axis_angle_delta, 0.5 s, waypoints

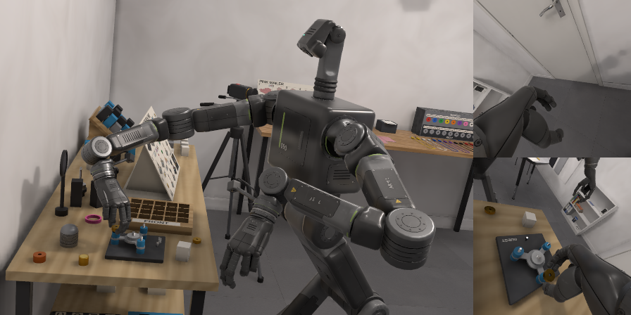R 541 -100 68, 0 0 -100, -36 93 0, 29, tips 15 25 124, 23 69 126, 6 69 125, -10 40 66, -21 39 60. L 359 323 133, 0 0 -100, -81 -59 0, 45, tips 15 -17 124, 24 -77 126, 7 -76 126, -10 -40 66, -22 -39 60. Base. Camera 832 1214 690, -42 -87 -27, -91 40 14

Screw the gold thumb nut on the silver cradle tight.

right rotation: 0.13 -0.02 0.99 2.8; gripper: 0.7; thumb: 0.0 0.5 0.0; index: 0.0 -0.6 0.0; middle: 0.0 -0.5 0.0; ring: 0.0 0.0 0.0; little: 0.0 0.0 0.0
left position: -0.1 0.0 0.1; rotation: 0.77 -0.64 0.06 0.1; gripper: 4.5; thumb: 0.0 0.0 0.0; index: 0.0 0.1 -0.1; middle: 0.0 0.0 -0.1; ring: 0.0 0.0 0.0; little: 0.0 0.0 0.0
base: 0.0 0.0 0.0
